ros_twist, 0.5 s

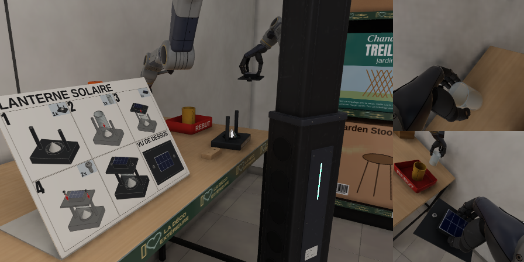R 507 -321 226, 0 0 -100, 74 67 0, 44, tips 15 15 124, 20 74 125, 4 74 125, -12 74 121, -28 70 110. L 656 155 80, 0 0 -100, -98 -17 0, 62, tips 15 -9 125, 21 -86 125, 4 -87 125, -12 -86 122, -28 -88 109. Base. Camera -654 625 352, 84 -47 -26, -49 -87 0

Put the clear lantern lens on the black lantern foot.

right_twist: {linear: {x: 0.000, y: 0.000, z: 0.000}, angular: {x: 0.00, y: 0.00, z: 0.00}}
right_gripper: {position: 0.029}
right_thumb: {thumb_x: 0.000, thumb_y: 0.000, thumb_z: 0.000}
right_index: {index_x: 0.000, index_y: 0.000, index_z: 0.000}
right_middle: {middle_x: 0.000, middle_y: 0.000, middle_z: 0.000}
right_ring: {ring_x: 0.000, ring_y: 0.000, ring_z: 0.000}
right_little: {little_x: 0.000, little_y: 0.000, little_z: 0.000}
left_twist: {linear: {x: 0.000, y: 0.000, z: -0.018}, angular: {x: 0.00, y: 0.00, z: 0.00}}
left_gripper: {position: 0.052}
left_thumb: {thumb_x: 0.001, thumb_y: -0.003, thumb_z: 0.000}
left_index: {index_x: -0.001, index_y: 0.010, index_z: 0.000}
left_middle: {middle_x: 0.000, middle_y: 0.015, middle_z: 0.000}
left_ring: {ring_x: 0.000, ring_y: 0.015, ring_z: 0.000}
left_little: {little_x: 0.000, little_y: 0.016, little_z: 0.000}
cmd_vel: {linear: {x: 0.000, y: 0.000}, angular: {z: 0.000}}
